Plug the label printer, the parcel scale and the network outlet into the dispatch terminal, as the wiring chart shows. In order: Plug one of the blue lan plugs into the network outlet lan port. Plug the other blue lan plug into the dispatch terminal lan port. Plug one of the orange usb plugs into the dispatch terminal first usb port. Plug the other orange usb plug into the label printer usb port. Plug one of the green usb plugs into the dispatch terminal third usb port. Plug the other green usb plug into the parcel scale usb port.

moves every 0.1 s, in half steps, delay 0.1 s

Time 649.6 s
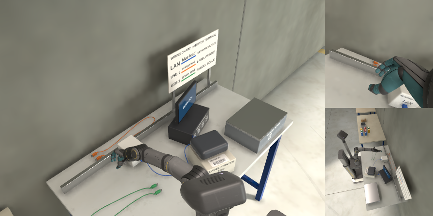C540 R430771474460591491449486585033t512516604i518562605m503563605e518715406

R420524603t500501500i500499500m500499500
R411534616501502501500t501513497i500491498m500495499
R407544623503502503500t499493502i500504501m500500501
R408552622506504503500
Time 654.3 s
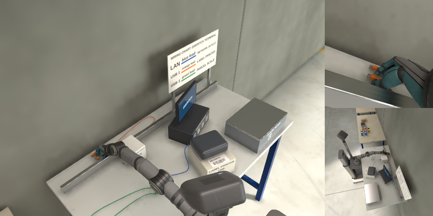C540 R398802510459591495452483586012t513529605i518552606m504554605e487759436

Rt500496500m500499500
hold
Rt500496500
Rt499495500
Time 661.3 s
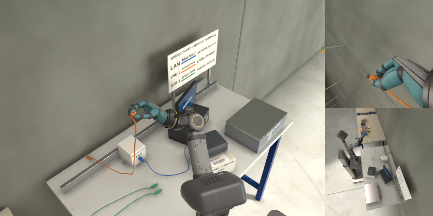C540 R472642414435469431436473572006t513529604i518546605m504548605e529717369

R498500507
hold
hold
hold
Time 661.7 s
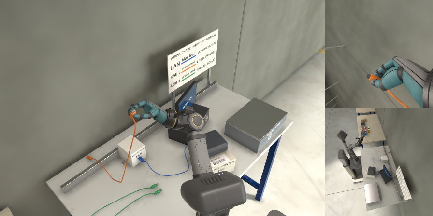C540 R472642414435469431436473572006t513529604i518546605m504548605e529717370

R500500503
hold
hold
hold
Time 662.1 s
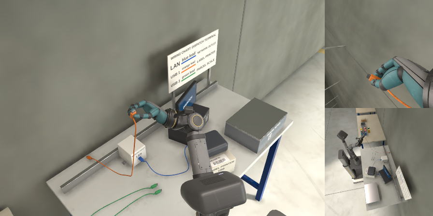C540 R472642414435469431436473572006t513529604i518546605m504548605e529717370

R500500503
hold
hold
hold
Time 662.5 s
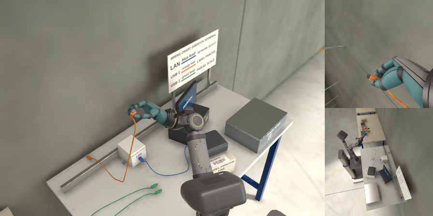C540 R472642414435469431436473572006t513529604i518546605m504548605e529717369

hold
hold
Rm500497499 B497500500
B488500500
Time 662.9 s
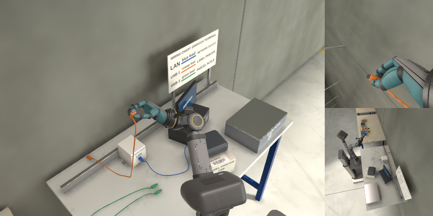C540 R472642414435469431436473572006t513529604i518546605m504548605e530717369

B473500500
B458500500
B447500500
B440500500
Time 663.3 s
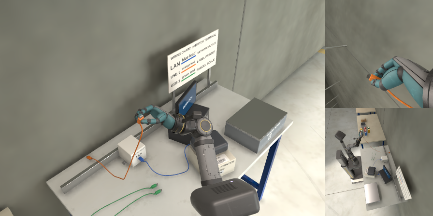C540 R482642404435469431436473572006t513529604i518546605m504548605e540717359

B436500500
B437500499
B443500499
B453500500
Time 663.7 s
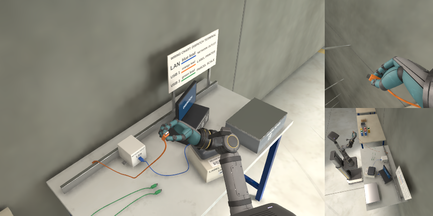C540 R500642386434469431437473572006t513529604i518546605m504548605e557717341

B466500500
B481500500
hold
hold
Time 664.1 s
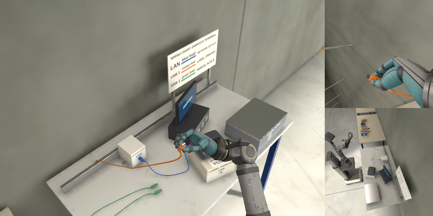C540 R507642379434469431437473572006t513529604i518546605m504548605e564717335

hold
hold
hold
hold
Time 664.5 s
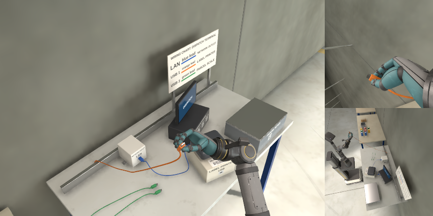C540 R506642380434469431437473572006t513529604i518546605m504548605e564717335

hold
hold
hold
hold
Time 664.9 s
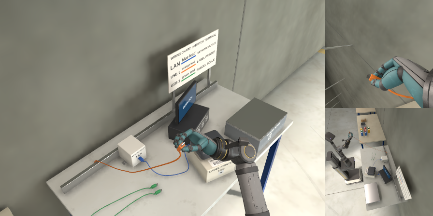C540 R506642380434469431437473572006t513529604i518546605m504548605e564717335

hold
hold
hold
hold
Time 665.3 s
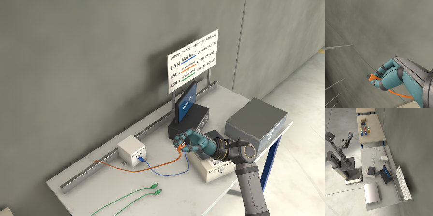C540 R506642380434469431437473572006t513529604i518546605m504548605e564717335

hold
R500498503
hold
R500496503
